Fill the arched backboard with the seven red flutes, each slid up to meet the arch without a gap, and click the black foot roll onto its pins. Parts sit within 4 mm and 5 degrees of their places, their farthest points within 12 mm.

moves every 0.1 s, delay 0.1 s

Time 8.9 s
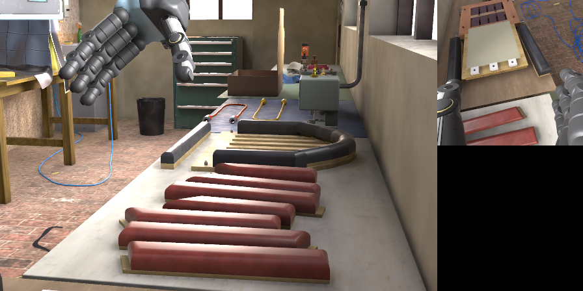C513 R471523463479567428409513538152t500408676i530590678m500590678r470590678e451366514

hold
R500502500
R500508500e500508500
R500516500e499517500
R500524500e500524500
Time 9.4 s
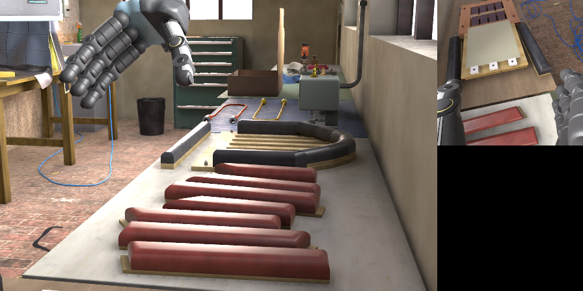C513 R471525463479567429409513539152t500408676i530590678m500590678r470590678e451367513

R500528500e504527500
R500527500e504526500
R500523499e501523500
R499521499e499521500
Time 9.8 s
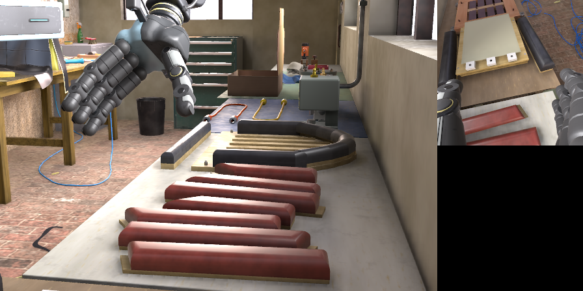C513 R471536463479567428409513539152t500408676i530590678m500590678r470590678e452377513

R499522500e500522500
R500521500e499521500
R501520500e498520500
R500515500e494517500
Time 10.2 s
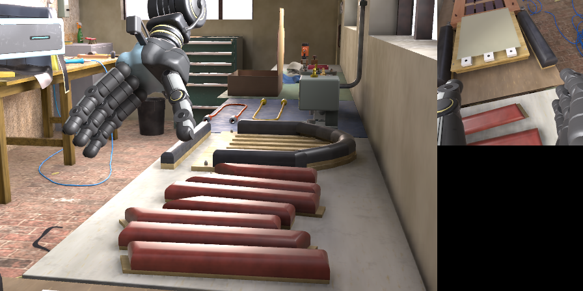C513 R471545463479567428409513539152t500408676i530590678m500590678r470590678e452386513

hold
hold
hold
hold
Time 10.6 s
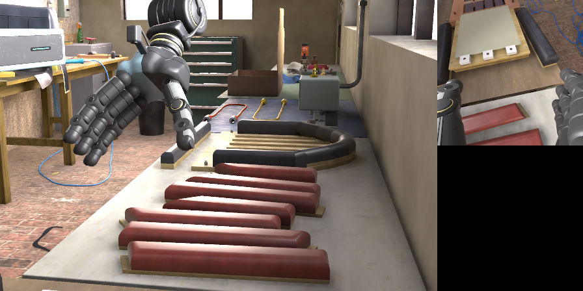C513 R471547463479567428409513538152t500408676i530590678m500590678r470590678e450390514

hold
R504502507502503500500t500501500i500499500m500499500r500499500
R509504515504507499500t500504500i500495500m500495500r500495500
R515507523505510498500t500508500i500492500m500492500r500492500
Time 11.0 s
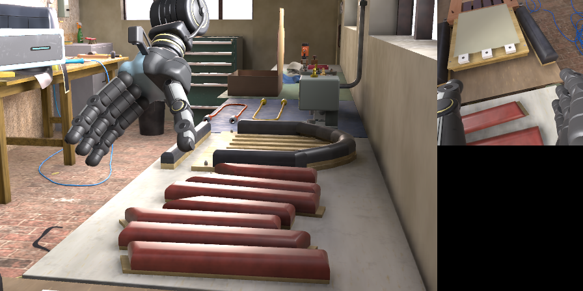C513 R472548465477568430410512541152t500408676i530589678m500589678r470589678e451391513

R518508528507512498500t500510500i500491500m500491500r500491500
R520509531508514497500t500510499i500490499m500490499r500490499
R520509532508514497500t500509499i500490499m500490499r500490499
R520509532508514496500t500507500i500490500m500490500r500490500
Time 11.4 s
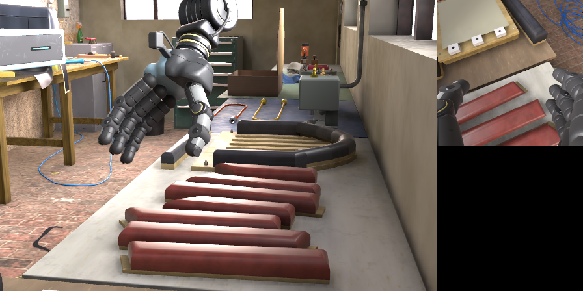C513 R479551476469575442419511558132t500420676i530576678m500576678r470576678e453393512

R520509532507514496500t500506500i500490500m500490500r500490500
R520509531507515496500t500506500i500489500m500489500r500489500
R520509531507514495500t500507500i500489500m500489500r500489500
R520509531507514494500t500508499i500489500m500489500r500489500
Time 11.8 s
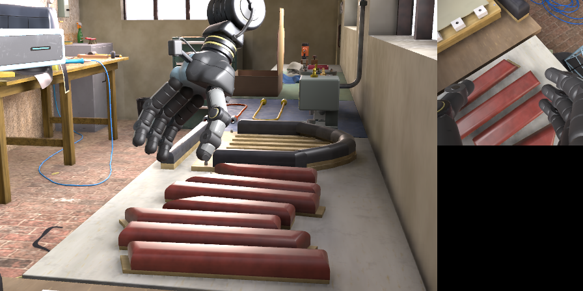C513 R487555490462582456433509574112t500428676i530563678m500563678r470563678e456397511

R518509532507514494500t500509499i500489500m500489500r500489500
R518509532507514494500t500509500i500489500m500489500r500489500
R519509531506514494500t500510500i500489500m500489500r500489500
R520509531506515494500t500510500i500495500m500495500r500495500
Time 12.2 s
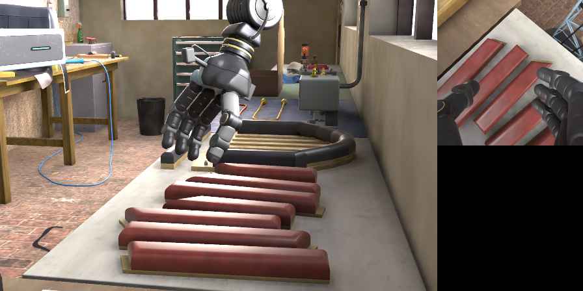C513 R495559504462588471449506586089t500437676i530550678m500550678r470550678e459400509

R519509532506515493500t500511500i500495500m500495500r500495500
R519509532505514493500t500510500
R518509532504514492500t500504500i500499500m500499500r500499500
R518509532504514492500t500507500i500495500m500495500r500495500
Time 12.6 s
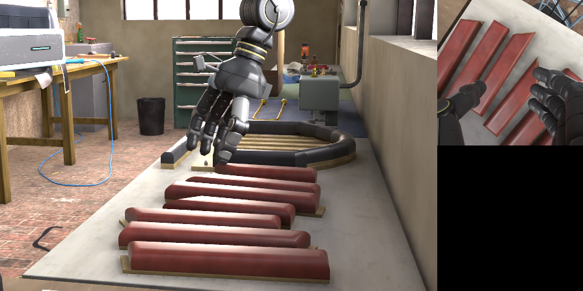C513 R503562517466593485469504595072t500449676i530544678m500544678r470544678e461403509

R518509532504514492500t500501500i500499500m500499500r500499500
R518509531504514492500t500504500
R518509532503514492500
R518508533503514492500i500501500m500501500r500501500
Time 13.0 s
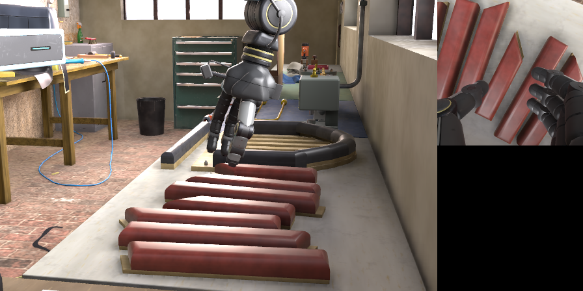C513 R511566530474596495489502599067t500452676i530543678m500543678r470543678e464406511

R518508533502514491500
R518509532502514491500
R518509532502514491500
R519509532501514491500
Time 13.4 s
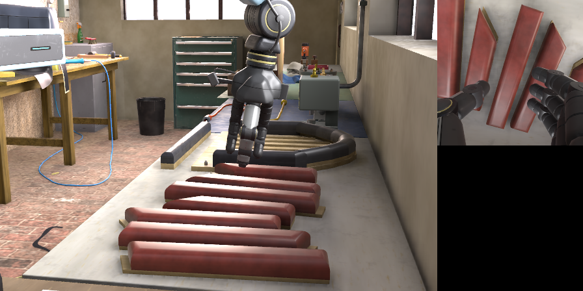C513 R518570544485599502509499600066t500453676i530543678m500543678r470543678e466407517

R518509532500514492500
R516508531500513492500
R514508527500511493500
R511505521500509494500
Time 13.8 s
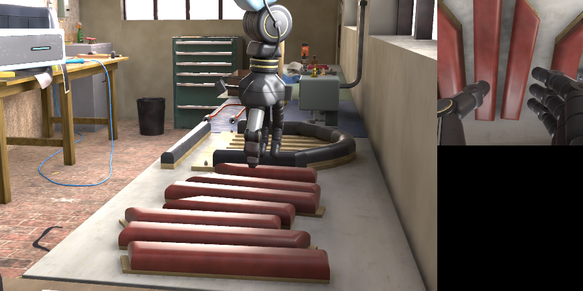C513 R526574557496600504528497596066t500454676i530543678m500543678r470543678e469408528

R508504514499506496500
R504501508
R501501502500501499500
hold
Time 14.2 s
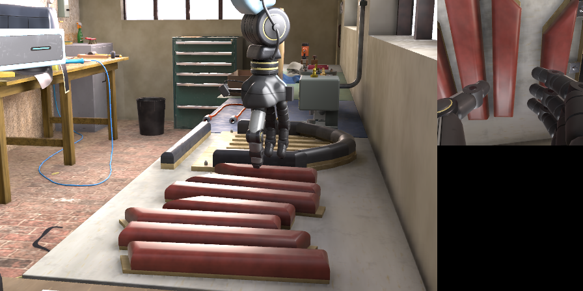C513 R529575563501600503535497594066t500454676i530543678m500543678r470543678e470409536

hold
R499511499
R499523497500499499500
R499530497
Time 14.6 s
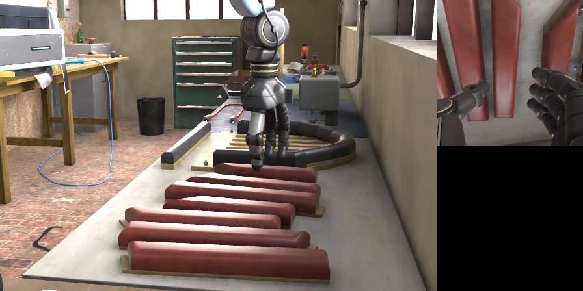C513 R529578562501600504535496594066t500454676i530543678m500543678r470543678e470409536

R500528498
R500521499
R500515499
R500510500
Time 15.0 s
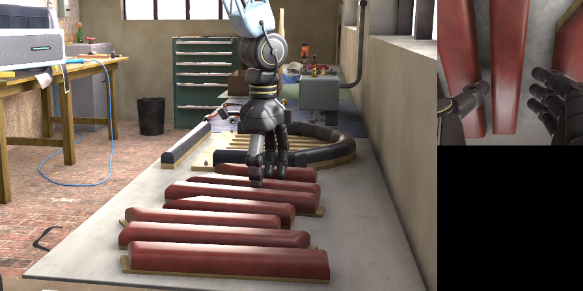C513 R529588561502600504534496594066t500454676i530543678m500543678r470543678e475417537

R500509501
R501508502
R501508503
R500506503
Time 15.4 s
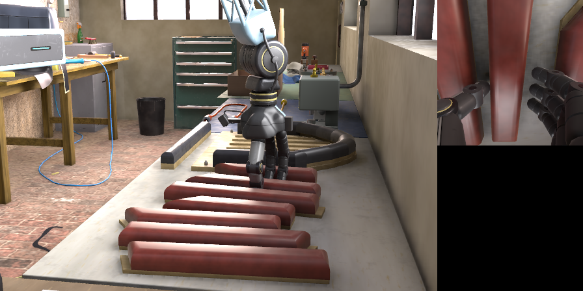C513 R529592562502600504534496594066t500454676i530543678m500543678r470543678e477420537

hold
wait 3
Rt500502500i500498500m500498500r500498500
Rt500505500i500495500m500495500r500495500
Rt500509500i500491500m500491500r500491500
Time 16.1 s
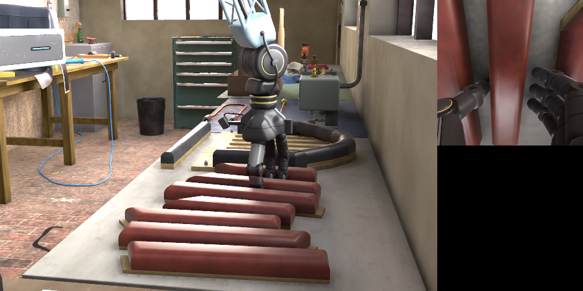C513 R529593562502600504534496594066t500454676i530543678m500543678r470543678e477421538

Rt500511500i500489500m500489500r500489500
Rt500504500i500499500m500499500r500499500
Rt500508498i500499499m500498499r500498499
Rt500520494i500493498m500492498r500492498
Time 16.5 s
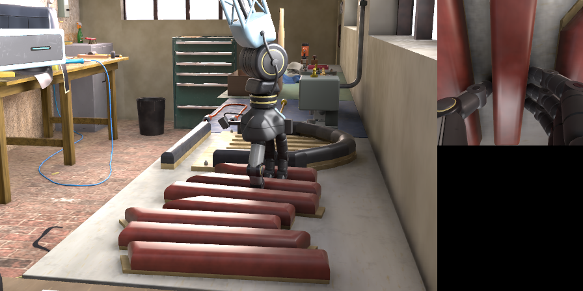C513 R529593562502600504534496594053t500460676i530536678m500536678r470537678e477421538

Rt500530490i500485496m500485496r500485496
R500497500i500485496m500485496r500484496
R500488499t500529490i500481495m500481495r500481495
R500477500i500482496m500481496r500481496
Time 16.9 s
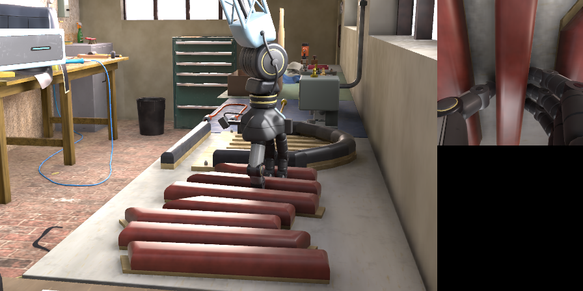C513 R529593562502600504534496594043t500467674i530533677m500534677r470534677e477421538

R500466501500501500500t500527491i500482496r500482496
R500460504500503500500i500484496
R500466510500508500500
R499476517500513501500
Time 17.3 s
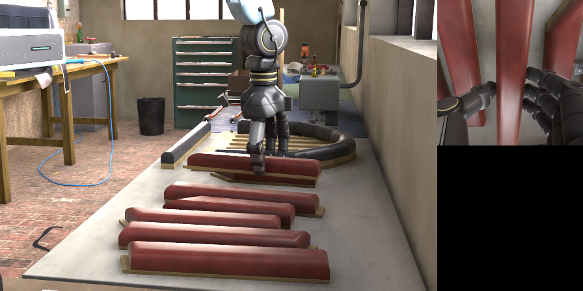C513 R529579563503600504537496593039t500468674i530530677m500530677r470531677e472412537

R498485522500517501500
R499486524500519500500
R499488524500520500500
R499490523500520500500
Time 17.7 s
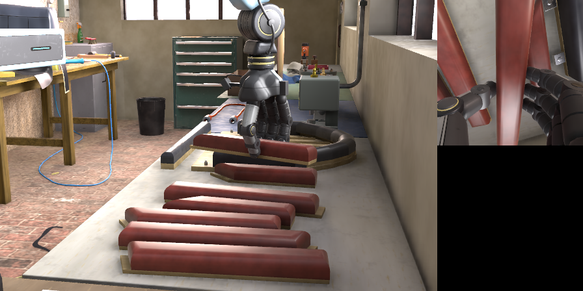C513 R529572572503600503559495581039t500468675i530530677m500530677r470531677e468406545

R499493521500520500500
R499494519500520500500
R499495518500520500500
R499496517500520500500
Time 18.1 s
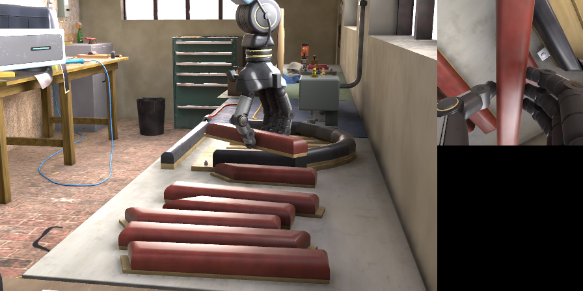C513 R529569581504600502579495561039t500468675i530530677m500530677r470531677e465404556

R499498516500521500500
R500498516501521500500
R499498516500520500500
R499498515500520500500
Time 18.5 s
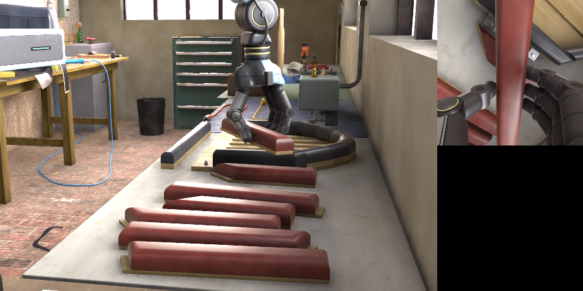C513 R528569587504600502594495534039t500468675i530530677m500530677r470531677e463404565

R499499516500520500500
R500500514500520500500
R500500514500520500500
R499500515500520499500
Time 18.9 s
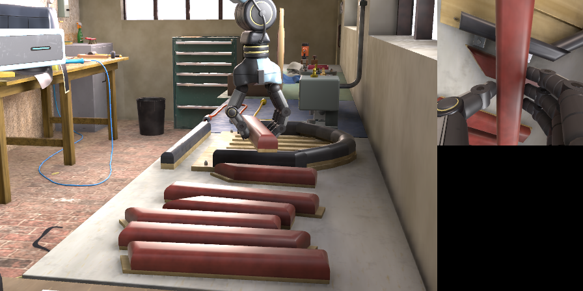C513 R528568593504600501600496506039t500468675i530530677m500530677r470531677e460405574

R499499515500520499500
R499499515500520500500
R499499514500520500500
R499500514500520500500
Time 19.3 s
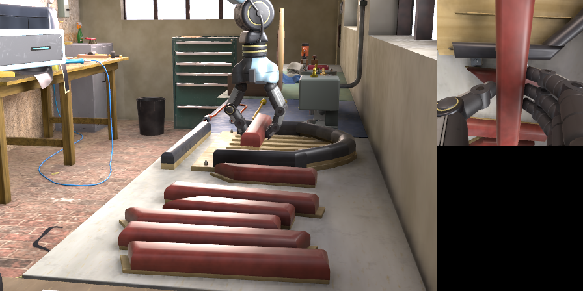C513 R528568600504600499597496477039t500468675i530530677m500530677r470531677e457406583

R499500515500520499500
R500500515500520499500
R499500514500521500500
R499499514500521500500
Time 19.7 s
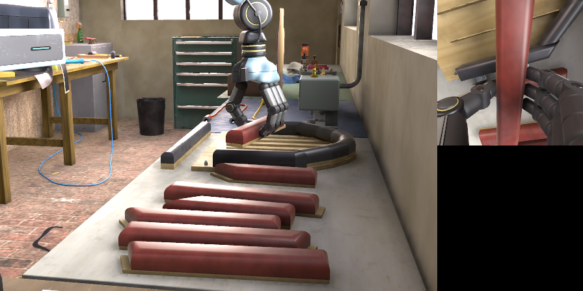C513 R528569606505600498587495450039t500468675i530530677m500530677r470531677e454408591

R499499515500520500500
R500499516500520499500
R499501516500520499500
R499501515500520500500
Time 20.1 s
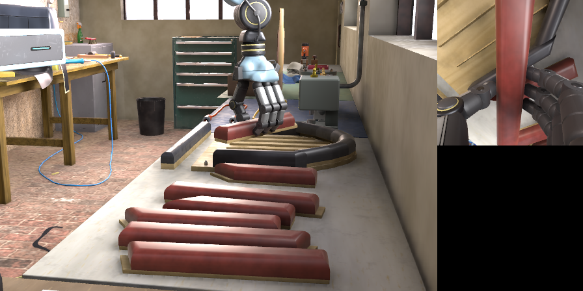C513 R527568612504600497568495427039t500468675i530530677m500530677r470531677e451411600

R499501516500520500500
R500501518500520500500
R499503518500520500500
R500503519500520499500
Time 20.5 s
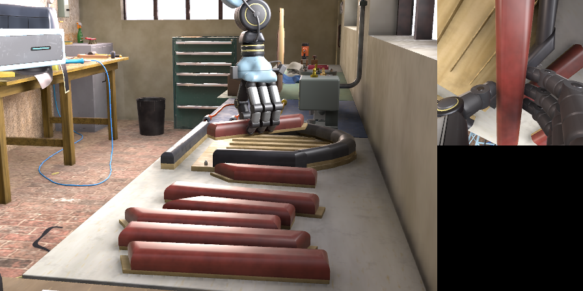C513 R527569619503600496544495411039t500468675i530530677m500530677r470531677e448414608

R499503519500520499500
R499504520500520499500
R499505521500520500500
R499506522500520500500
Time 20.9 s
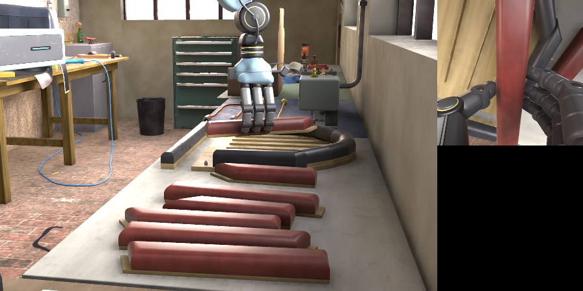C513 R527571627502600495517495402039t500468675i530530677m500530677r470531677e444419616

R499506523500520500500
R499506522500519500500e492519520
R499505518500514500500
R500504512500510499500
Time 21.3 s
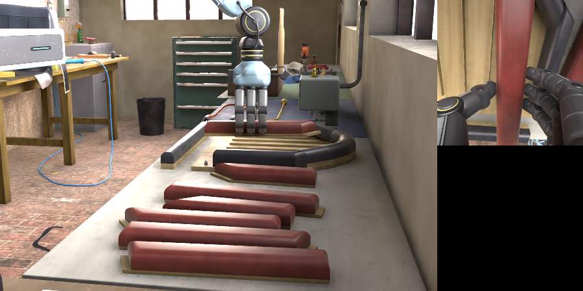C513 R526574636500600495489495401039t500468675i530530677m500530677r470531677e441426624

R500501506
hold
R500499500500500500500
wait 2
R500511501501500501500
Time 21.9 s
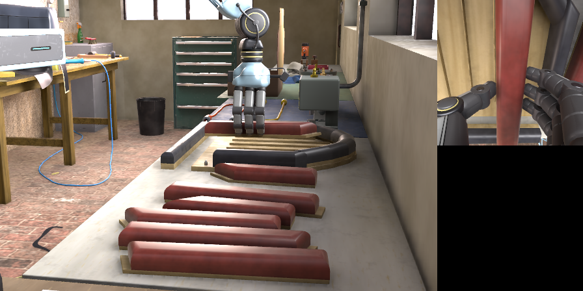C513 R526575639500600494483495402039t500468675i530530677m500530677r470531677e440429626

R501522502501501502500
R503529501
R505526500500500501500
R505522499
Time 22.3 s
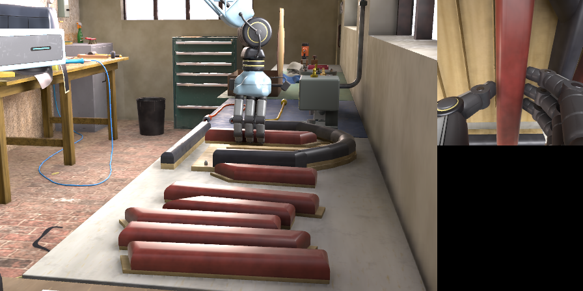C513 R527582639498600495482495402039t500468675i530530677m500530677r470531677e443435627

R507517498
R509512498
R511507498
R512503497
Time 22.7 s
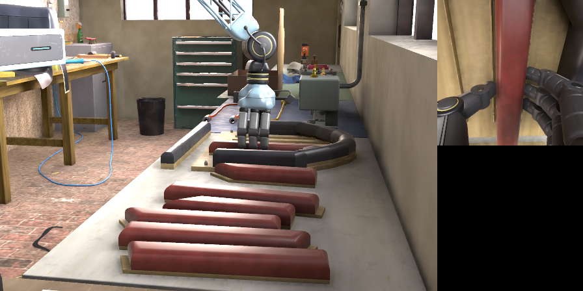C513 R530590639497600495482495402039t500468675i530530677m500530677r470531677e447442626

R513501496
R513500496t500526491i500486497
R512500496
hold
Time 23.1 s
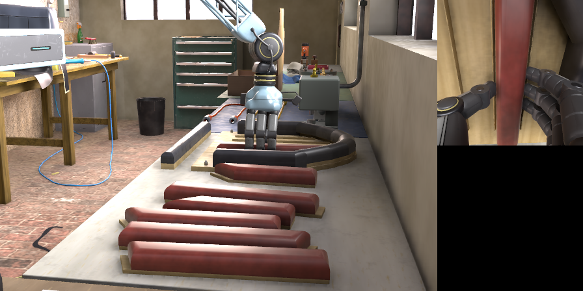C513 R535590638498600495482495402039t500468675i530530677m500530677r470530677e450445625

hold
hold
R501500499t500513496i500494498m500493498r500492498
Rt500499500i500499500m500499500r500500501
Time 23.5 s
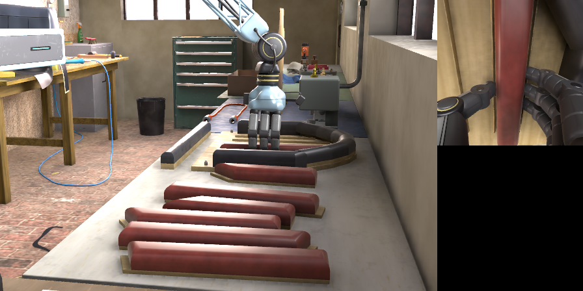C513 R536590638498600495483495402039t500467675i530530677m500530677r470530677e451446624

R501499499i500501500m500501500r500501500
hold
R500499498t500502500i500501500m500501500r500502500
R500496499t500501500i500501500m500501500
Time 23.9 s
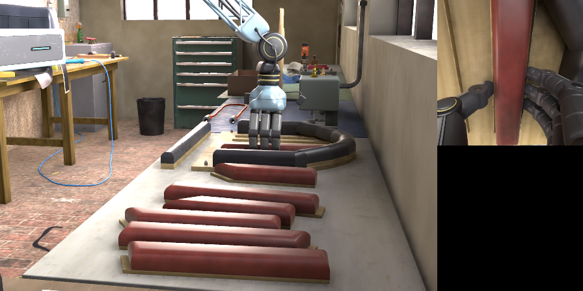C513 R537590638498600495482495402045t500463675i530531677m500532677r470533678e451446624

R500487500t500498499i500505500m500505500r500504500
R499477498t500493499i500511500m500510500r500509500
R497467490t500491500i500513501m500512500r500512500
R494463481500501500500t500493500i500507500m500507500r500507500
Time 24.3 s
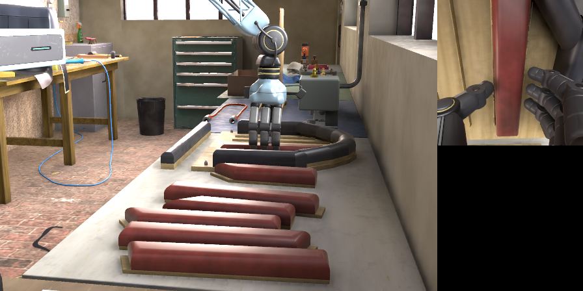C513 R537584637498600495482495402057t500459675i530539677m500539678r470539678e450442624

R492467471t500497500i500502500m500502500
R489476462500502501500t500499500r500499500e494469487
R488485454500502501500t500500501e497473485
R486492449500502500500
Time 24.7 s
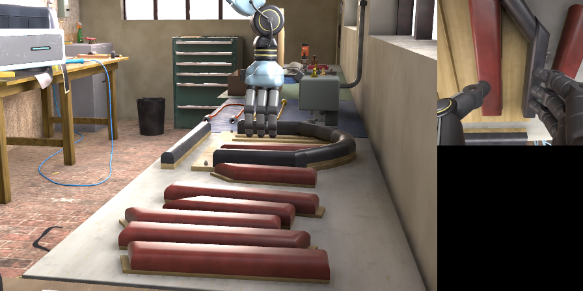C513 R533572624498600496480495402066t500454675i530544678m500544678r470544678e447428619

R485496447500502500500
R485499446500502500500
R486500446500502500500
R485502447500502500500
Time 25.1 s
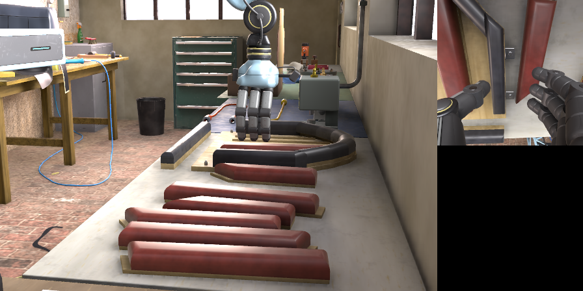C513 R527571603499600496478496403066t500454676i530544678m500543678r470543678e448418611

R485502447500503500500
R485503447
R486504446499502500500
R486504446500502500500
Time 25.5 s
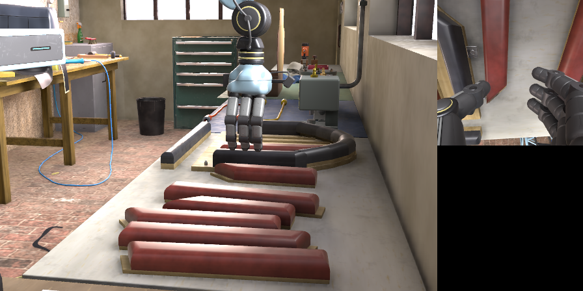C513 R521572581499600497475497403066t500454676i530544678m500543678r470543678e452411599

R485504447500503500500e511491471
R485504447e511492470
R486504449500502500500e511493469
R488503453500502500500
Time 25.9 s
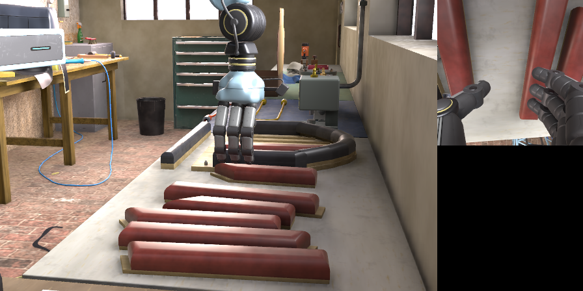C513 R516574559499600497472497404066t500454676i530544678m500543678r470543678e457408587

R490503463500502500500
R493502475
R496501488
hold
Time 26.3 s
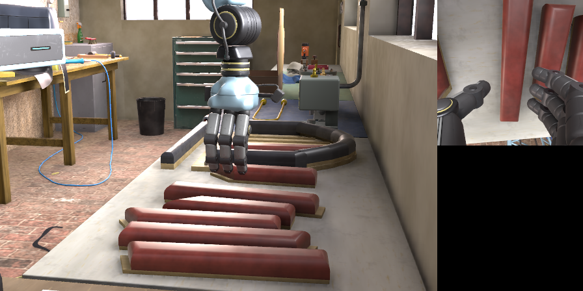C513 R512575545499600497470497405066t500454676i530544678m500543678r470543678e460406575

hold
hold
R499510499
R498520499
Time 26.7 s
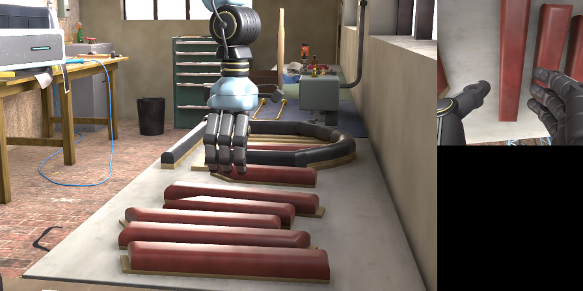C513 R512575545499600497470497405066t500454676i530544678m500543678r470543678e460405575

R499528499
R499529500
R499528499
R499525500
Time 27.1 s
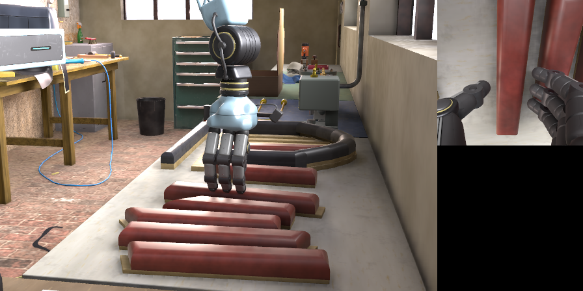C513 R511586545499600497470497405065t500454676i530544678m500543678r470543678e466412573

R500519500
R500513501
R500506500
Ri500500501
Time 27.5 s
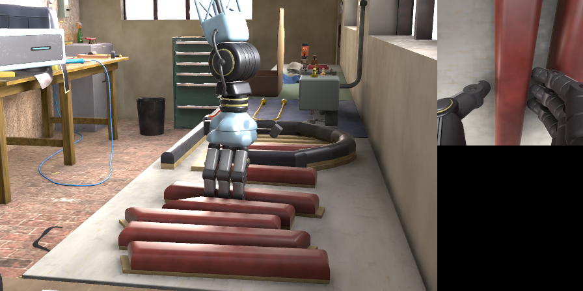C513 R511593545499600497470496405065t500454676i530543678m500543678r470543678e471418571

hold
hold
Rt500504500i500497500m500497501r500497500
Rt500507500i500493500m500494501r500493501
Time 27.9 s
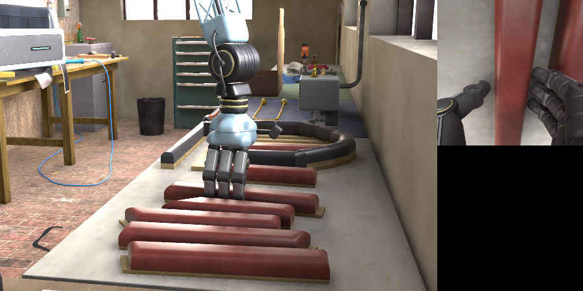C513 R511594545499600497470497405065t500455676i530543678m500543678r470543678e471418571

Rt500510500i500490500m500491501r500490501
Rt500511500i500489500m500489500r500489500
Rt500505499i500498499m500498499r500498499
Rt500517495i500493498m500494498r500494498
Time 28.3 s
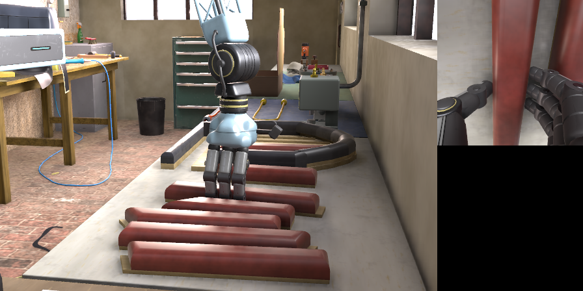C513 R511593545499600497470497405052t500460677i530536679m500536679r470535679e471418571

Rt500528490i500488496m500488496r500488496
Rt500530489i500485496m500486496r500485496
R500494500t500530490i500481496m500482496r500482496
R500483499i500481496r500482496
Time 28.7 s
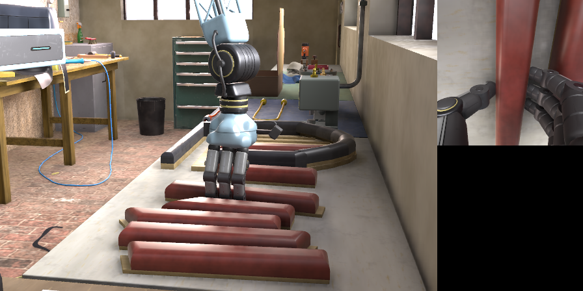C513 R511594545499600497470497405043t500468674i530534677m500534677r470534677e471418571

R500470501m500482496r500482496
R500460504t500526491m500484496r500484496
R502458515
R506464530
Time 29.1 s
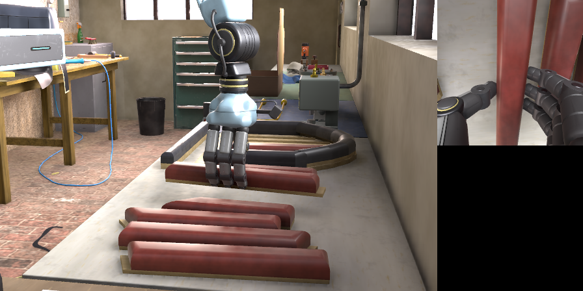C513 R511581546500600497470497405040t500468674i530532678m500531677r470531677e465411573

R510474545500499500500
R512483554
R512489557499498500500
R512493558499498500500
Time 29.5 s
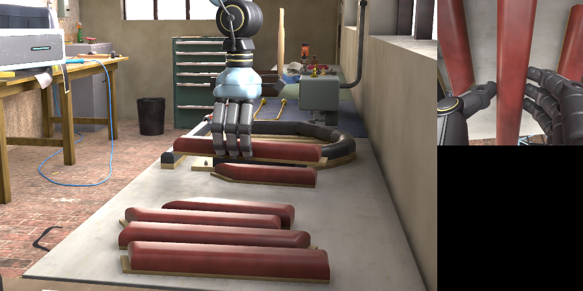C513 R515571565500600497471497404040t500468674i530532678m500531677r470531677e455405586

R512496559500498500500
R512498558500498500500
R512498557500498500500e487515534
R512498558500498500500
